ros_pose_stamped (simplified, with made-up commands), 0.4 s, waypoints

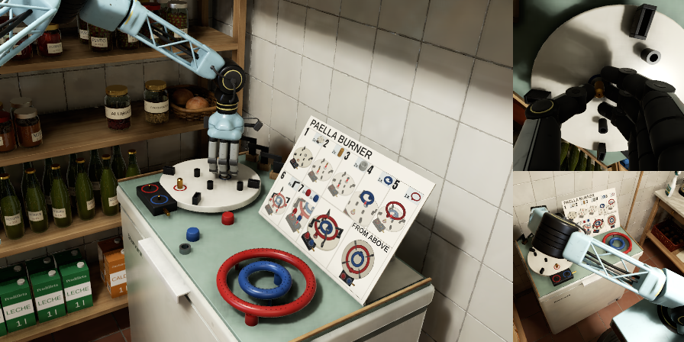R 819 258 925, 0 0 -100, -63 -77 0, 11, tips 0 -17 176, 30 11 176, 0 17 179, -30 10 176. Base. Camera 120 -906 1623, 51 73 -46, 83 -55 5
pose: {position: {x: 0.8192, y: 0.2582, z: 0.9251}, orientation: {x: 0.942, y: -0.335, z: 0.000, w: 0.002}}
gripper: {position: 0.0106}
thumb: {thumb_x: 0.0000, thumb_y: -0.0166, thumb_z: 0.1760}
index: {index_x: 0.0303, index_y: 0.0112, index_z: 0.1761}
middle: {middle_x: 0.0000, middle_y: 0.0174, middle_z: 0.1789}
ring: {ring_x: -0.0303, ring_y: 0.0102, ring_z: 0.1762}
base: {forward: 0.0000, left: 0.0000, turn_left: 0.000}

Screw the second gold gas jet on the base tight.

pose: {position: {x: 0.8185, y: 0.2587, z: 0.9261}, orientation: {x: 0.860, y: -0.511, z: 0.000, w: 0.002}}
gripper: {position: 0.0000}
thumb: {thumb_x: 0.0000, thumb_y: -0.0066, thumb_z: 0.1720}
index: {index_x: 0.0303, index_y: 0.0105, index_z: 0.1763}
middle: {middle_x: 0.0000, middle_y: 0.0079, middle_z: 0.1757}
ring: {ring_x: -0.0303, ring_y: 0.0092, ring_z: 0.1762}
